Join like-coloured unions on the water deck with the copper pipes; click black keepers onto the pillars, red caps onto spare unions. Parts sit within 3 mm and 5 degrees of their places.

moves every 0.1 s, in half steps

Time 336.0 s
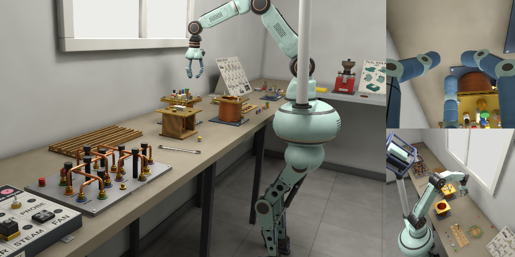C517 R503565724498600501543502410030t500477646i520511647m480512646e582470706

R514528582503510507500
R515532591503512507500
R516534596504512508500
R515536598504512508500
R514534595504510508500
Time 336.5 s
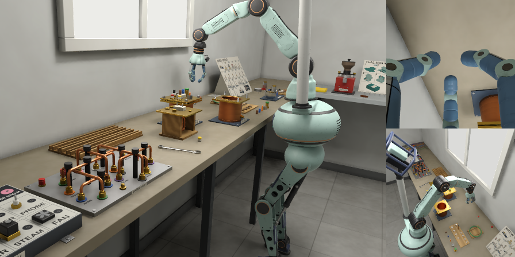C517 R506573747493600504534506406030t500477646i520511647m480512646e583472716

R514536595504510508500
R515536598504512508500
R517536599503512507500
R516534596502512508500
R516534596503512509500
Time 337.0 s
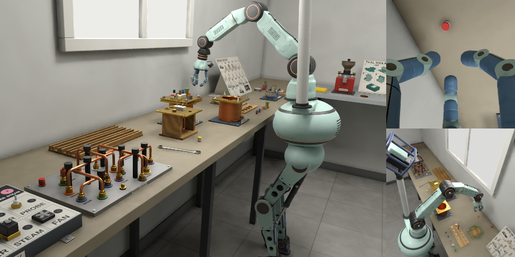C517 R510583774486599507523510403030t500477646i520511647m480512646e582478728

R516534596504512508500
R516536596504512508500
R515536598503512509500
R515534598502510508500
R516534596502510508500
